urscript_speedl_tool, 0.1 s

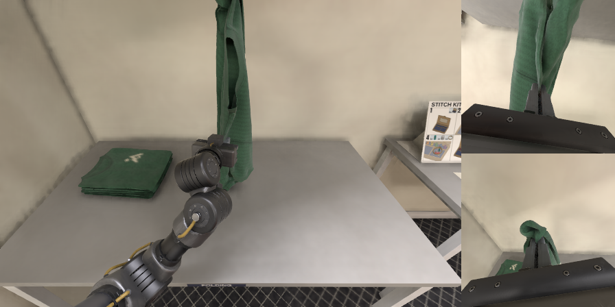R 4 -27 530, -25 29 92, 97 0 26, 3. L -16 344 500, 25 26 93, -97 0 26, 3. Base. Head 0 38. Camera 683, 0 62 79, 100 0 0

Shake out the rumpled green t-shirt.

speedl(in_tool([0.000, 0.000, 0.000, 0.00, 0.00, 0.00]), a=5) # right
rq_move(255) # right
speedl(in_tool([0.000, 0.000, 0.000, 0.00, 0.00, 0.00]), a=5) # left
rq_move(254) # left
set_base([0.000, 0.000, 0.00])
set_head([0.00, 0.00])
